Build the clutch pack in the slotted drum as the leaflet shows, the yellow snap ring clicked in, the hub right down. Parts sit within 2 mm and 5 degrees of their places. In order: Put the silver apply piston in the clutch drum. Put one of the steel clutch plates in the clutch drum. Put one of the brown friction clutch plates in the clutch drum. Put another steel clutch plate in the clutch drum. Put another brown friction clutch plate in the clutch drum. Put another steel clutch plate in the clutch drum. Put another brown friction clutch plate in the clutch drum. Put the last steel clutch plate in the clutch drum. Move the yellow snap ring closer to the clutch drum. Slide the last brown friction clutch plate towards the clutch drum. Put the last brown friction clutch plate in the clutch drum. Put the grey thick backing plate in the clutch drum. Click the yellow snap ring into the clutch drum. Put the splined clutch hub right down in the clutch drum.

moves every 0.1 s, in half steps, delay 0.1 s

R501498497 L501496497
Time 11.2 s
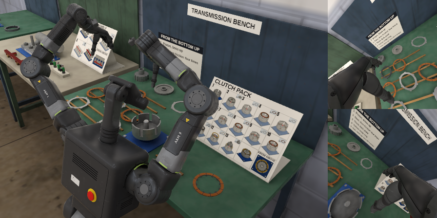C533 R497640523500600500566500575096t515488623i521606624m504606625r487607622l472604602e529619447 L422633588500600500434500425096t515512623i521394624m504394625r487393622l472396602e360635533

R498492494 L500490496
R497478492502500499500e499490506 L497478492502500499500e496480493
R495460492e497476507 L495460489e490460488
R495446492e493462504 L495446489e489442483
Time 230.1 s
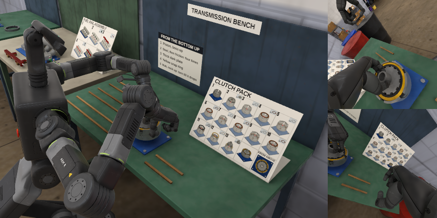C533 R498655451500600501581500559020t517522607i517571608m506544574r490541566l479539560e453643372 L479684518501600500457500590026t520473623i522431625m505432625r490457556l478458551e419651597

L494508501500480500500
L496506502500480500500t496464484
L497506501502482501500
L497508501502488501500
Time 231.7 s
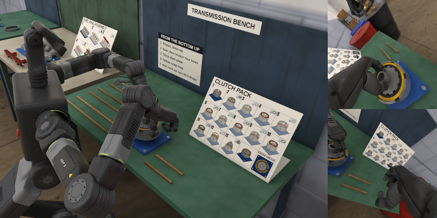C533 R498655451500600501581500559020t517522607i517571608m506544574r490541566l479539560e453643372 L479685517501600500442500581031t514475624i523430626m505429626r490457556l478458551e418649598

Lt500502500i500498500m500498500
Lt500510500i500492500m501492500r500502503l500502503
Lt500513501i500487500m501489500r500503504l500501503
Lt501510501i500491500m501492500r500502507l500501503
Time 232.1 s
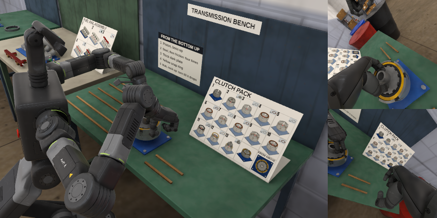C533 R498655451500600501581500559020t517522607i517571608m506544574r490541566l479539560e453643372 L479685518501600500442500582047t514483624i523422626m506421626r490459558l478459553e417649598

Li500497500m500497500l501502504
Lm500501500r500501503
Lr500500502l501501503
L497492501r500500502
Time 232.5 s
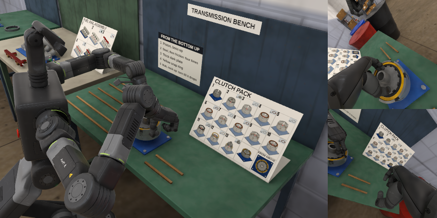C533 R498655451500600501581500559020t517522607i517571608m506544574r490541566l479539560e453643372 L479685518501600500442500582055t515488625i523419626m506419626r490460563l479461557e418649598

L497480501r500500502l500500502
L490464510500498500500r500500502
L478450524500496500500l500500502
L459448545500492500500
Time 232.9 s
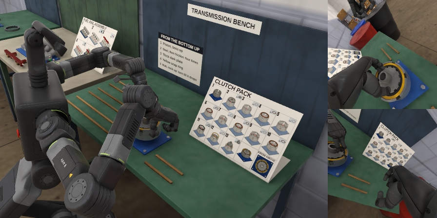C533 R498655451500600501581500559020t517522607i517571608m506544574r490541566l479539560e453643372 L477679520501600501441500581054t515488625i523419626m506419626r490460566l478461559e416646600

L442456567500488500500e434474554
L429468582500484500500
L424472586499484502500
L424476586499484502500
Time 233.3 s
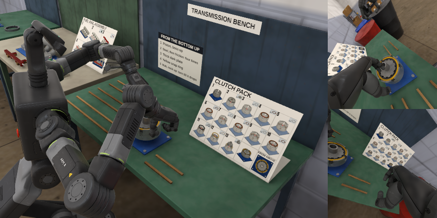C533 R498655451500600501581500559020t517522607i517571608m506544574r490541566l479539560e453643372 L464672535501600500433500575054t515488625i523419626m506419626r490460566l478461560e400642611

L425476584499484502500
L424476586502484501500
L422476587502484501500
L424478586500484500500e384498524
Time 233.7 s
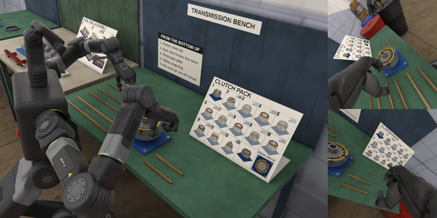C533 R498655451500600501581500559020t517522607i517571608m506544574r490541566l479539560e453643372 L448667552501600500425500566054t515488625i523419626m506419626r490460566l478461560e378643620

L425476587499484502500e378498518
L424476589499484502500
L425476587501484503500
L426478585502484501500
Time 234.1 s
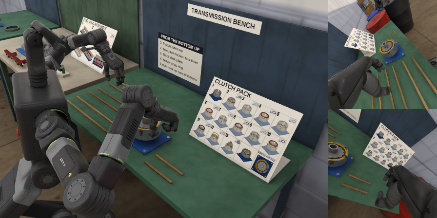C533 R498655451500600501581500559020t517522607i517571608m506544574r490541566l479539560e453643372 L433663569501600500418501557054t515488625i523419626m506419626r490460566l478461560e353644622

L426476585502484501500
L426476585499484502500
L428476584499484502500
L434480578502486501500
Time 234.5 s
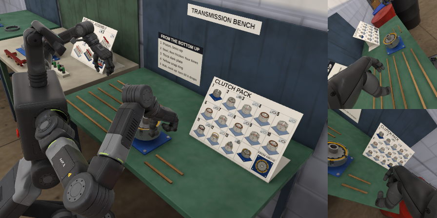C533 R498655451500600501581500559020t517522607i517571608m506544574r490541566l479539560e453643372 L418658586501600500412501547054t515488625i523419626m506419626r490460566l478461560e331646617

L446484565502488501500
L461486549499492502500
L476490532499494502500
L489494516
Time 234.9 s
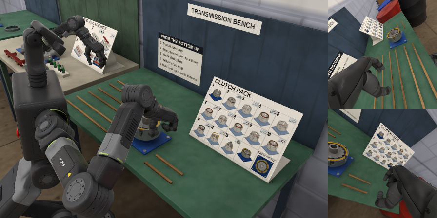C533 R498655451500600501581500559020t517522607i517571608m506544574r490541566l479539560e453643372 L408655597501600499409501541054t515488625i523419626m506419626r490460566l478461560e322647613

L497498508502498501500
hold
hold
hold
hold
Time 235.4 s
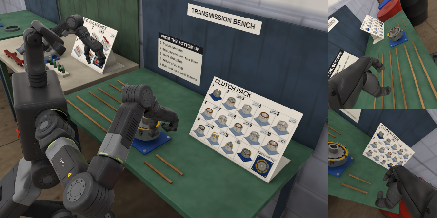C533 R498655451500600501581500559020t517522607i517571608m506544574r490541566l479539560e453643372 L408655598500600500409500540054t515488625i523419626m506419626r490460566l478461560e322647613

hold
L506500499
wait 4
Lt500503501i499495501m500507497
Lt500511501i496486501m499523486
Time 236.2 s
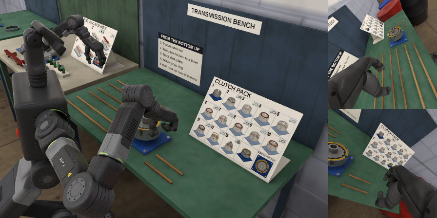C533 R498655451500600501581500559020t517522607i517571608m506544574r490541566l479539560e453643372 L408655598500600500409500540054t515488625i523419626m506419626r490460566l478461560e322647613

Lt500519499i494480499m499534467
Lt500520498i493482497m500527459
Lm501515465
Lm501504481
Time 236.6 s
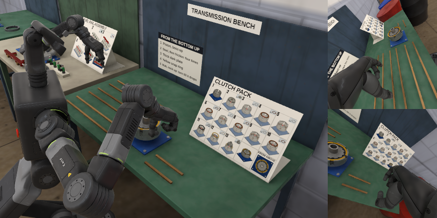C533 R498655451500600501581500559020t517522607i517571608m506544574r490541566l479539560e453643372 L408655598500600500409500540068t515509624i517397625m505454587r490460566l478461560e322647613

Lm501501492
Lt500501500
L504500498t500496501i500503501
L510502490500502500500t500489503i500507502m500500499
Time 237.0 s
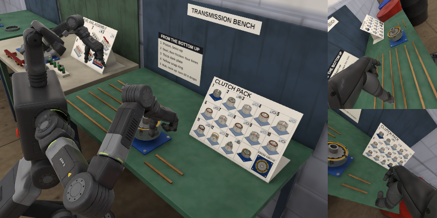C533 R498655451500600501581500559020t517522607i517571608m506544574r490541566l479539560e453643372 L408655598500600500409500540072t515512623i515395624m506456575r490460566l478461560e322647613

L520504478t500498501i500501500
L535506461500504500500t500499500i500501500
L550508445500506500500
L563512430500508500500
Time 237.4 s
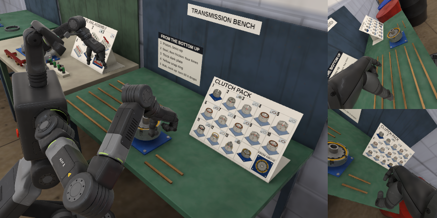C533 R498655451500600501581500559020t517522607i517571608m506544574r490541566l479539560e453643372 L413656592500600500409500542065t515507624i515398625m506456574r490460566l478461560e329646616

L570514420500508500500e584486529
L572516416500508500500e592484525
L571514418500508500500e600484518
L571516418498508499500e604486511
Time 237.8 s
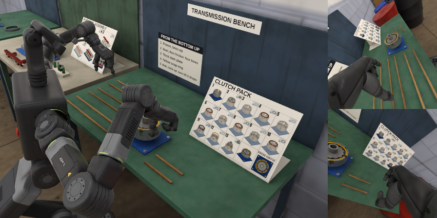C533 R498655451500600501581500559020t517522607i517571608m506544574r490541566l479539560e453643372 L427660576500600501412499548065t515507624i515399625m506456574r490460566l478461560e348643621

L571514418499508497500
L571514418499508497500
L571514418500508500500
L570514420500508500500
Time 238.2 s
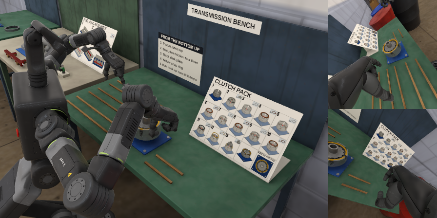C533 R498655451500600501581500559020t517522607i517571608m506544574r490541566l479539560e453643372 L442663559500600500415500553065t515507624i515399625m506456574r490460566l478461560e371641621

L571516418498508499500
L570514417499508497500e604490465
L569514419499508497500e600488457
L569512421499508497500e595490451
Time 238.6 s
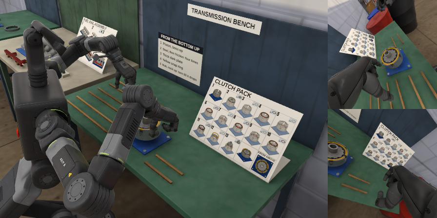C533 R498655451500600501581500559020t517522607i517571608m506544574r490541566l479539560e453643372 L457666542500600500418499558065t515507624i515399625m506456574r490460566l478461560e394639614

L569514421498508499500e591496446
L566514422498508499500
L562516428501508498500
L551520440499506497500
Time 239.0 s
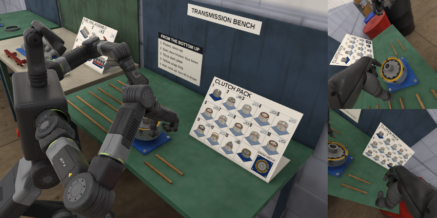C533 R498655451500600501581500559020t517522607i517571608m506544574r490541566l479539560e453643372 L472669525499600500422499562065t515507624i515399625m506456574r490460566l478461560e412639602

L537522457499504497500
L519522479
L507516493
hold
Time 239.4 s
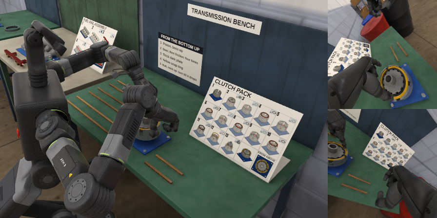C533 R498655451500600501581500559020t517522607i517571608m506544574r490541566l479539560e453643372 L479674517500600500424500564065t515507624i515399625m506456574r490460566l478461560e418641598

hold
hold
hold
hold
L495498504
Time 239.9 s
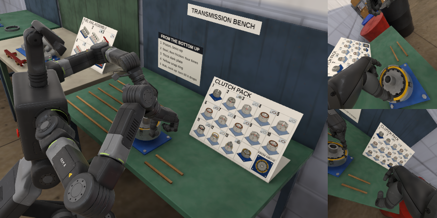C533 R498655451500600501581500559020t517522607i517571608m506544574r490541566l479539560e453643372 L479675517500600500424500564065t515507624i515399625m506456574r490460566l478461560e418641598

L493498503
hold
hold
hold
L497506501501502503500t500498500i500502500
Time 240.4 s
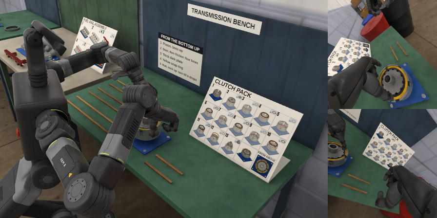C533 R498655451500600501581500559020t517522607i517571608m506544574r490541566l479539560e453643372 L478675517501600500424500564065t515507624i515399625m506456574r490460566l478461560e417641598

L497518501
L497536501t500499500
L497548501502500501500e502518501
L496546502
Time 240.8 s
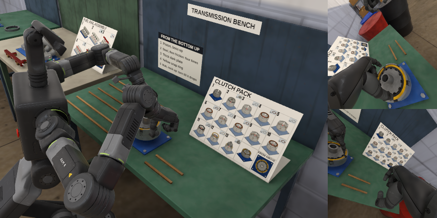C533 R498655451500600501581500559020t517522607i517571608m506544574r490541566l479539560e453643372 L478682517499600501424498565062t515506624i515401625m506456574r490460566l478461560e418644598

L497536501
L497524501
L497516501
hold
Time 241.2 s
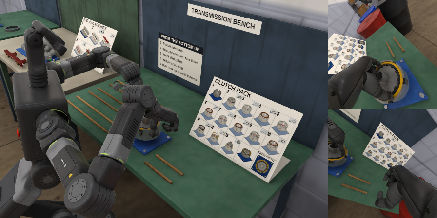C533 R498655451500600501581500559020t517522607i517571608m506544574r490541566l479539560e453643372 L478687517499600501424498565062t515506624i515401625m506456574r490460566l478461560e418647598

hold
L496502502502504501500i499500501
L497502501502508501500
L497502501500510500500t500501500
L499502502500512500500
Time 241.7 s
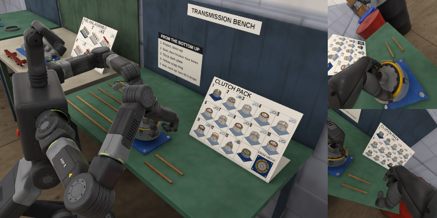C533 R498655451500600501581500559020t517522607i517571608m506544574r490541566l479539560e453643372 L478687517499600502426498568062t515505624i514401626m506456574r490460566l478461560e418648598

L499500502501512503500t500498500i501500500
L497500501501510503500t500490502i501508502m500500499r500500498l501500499
Lt501481502i502517503m500500497r500500497l501500497
L494500501500504500500t501478502i502521503
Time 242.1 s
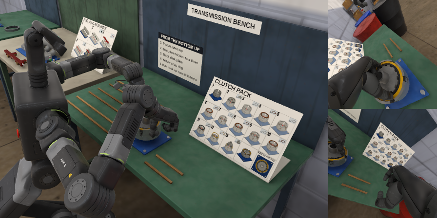C533 R498655451500600501581500559020t517522607i517571608m506544574r490541566l479539560e453643372 L478687517499600501431498573056t515500625i514403626m506456573r490460565l479461559e418648598

L496502502t500485501i501516502m500500497r500500497l501500497
Lt500496500i500501500m500500497r500500497l501500497
Lt499500500i500494500l500500498
Lt500505500i500490499m500500499r500499500l500499500
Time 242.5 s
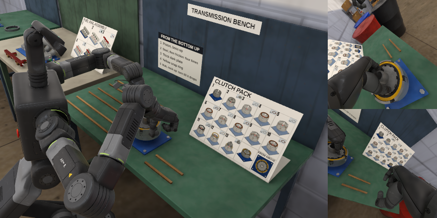C533 R498655451500600501581500559020t517522607i517571608m506544574r490541566l479539560e453643372 L478687517499600501432498573035t516488627i515422629m506456569r490460561l479461555e418649598

Lt500513499i500483498m500500502r500500502l500500503
Lt500517498i500481497l500500504
Lt500516497i500483496m500500505r500500502l500501504
Li500488497r500500502l500500502
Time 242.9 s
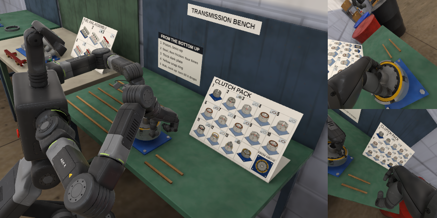C533 R498655451500600501581500559020t517522607i517571608m506544574r490541566l479539560e453643372 L478688517499600501432498573055t515500626i515405627m506456571r490460563l479461558e418649598

Lt499510498i499490497r500500502
Lt499511497i499489496r500500502
Lt499513497i499488496
Lt500508497i500493497
Lt500502498i500502498
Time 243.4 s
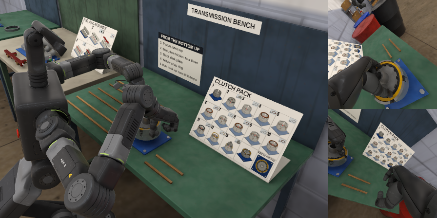C533 R498655451500600501581500559020t517522607i517571608m506544574r490541566l479539560e453643372 L478688517498600502432498573055t515500626i515404627m506456574r490460566l479461559e418649598

L498496503i500505499
Lt500498500i500506499
L497494501t500497500i500503500
Lt500488501i500508501
